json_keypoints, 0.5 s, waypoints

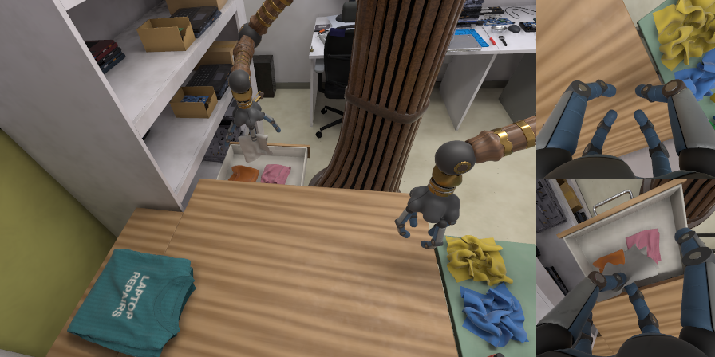R 497 -258 938, -8 -7 -99, 48 87 -10, 0, tips 0 -11 179, 116 0 177, 0 9 180, -121 0 176. L 445 478 927, 12 7 -99, -76 64 -5, 55, tips 0 37 179, 37 0 179, 0 -37 179, -37 0 179. Base. Camera 1010 542 1699, -38 -55 -74, -74 66 -11
{"right": {"points": [506.8, -249.8, 1057.5, 492.1, -266.6, 939.2, 501.6, -249.1, 937.2], "thumb": [0.0, -10.8, 178.8], "index": [115.5, 0.1, 177.1], "middle": [0.3, 8.5, 179.5], "ring": [-120.6, -0.1, 175.5]}, "left": {"points": [430.9, 469.9, 1045.7, 416.7, 502.5, 925.1, 474.0, 454.4, 928.7], "thumb": [0.0, 37.3, 178.6], "index": [36.8, 0.2, 178.8], "middle": [-0.1, -37.2, 178.8], "ring": [-36.9, -0.1, 179.1]}, "base": [0.0, 0.0, 0.000]}

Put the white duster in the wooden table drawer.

{"right": {"points": [499.7, -358.9, 1040.1, 478.4, -378.0, 923.1, 490.8, -362.6, 920.1], "thumb": [0.0, 18.1, 158.4], "index": [115.9, 0.1, 177.1], "middle": [-0.2, -33.6, 144.9], "ring": [-120.4, -0.1, 175.7]}, "left": {"points": [430.9, 469.5, 1045.9, 416.7, 502.2, 925.3, 474.0, 453.9, 928.8], "index": [36.7, 0.1, 178.8], "middle": [-0.2, -37.2, 178.8], "ring": [-36.8, -0.1, 179.2]}}
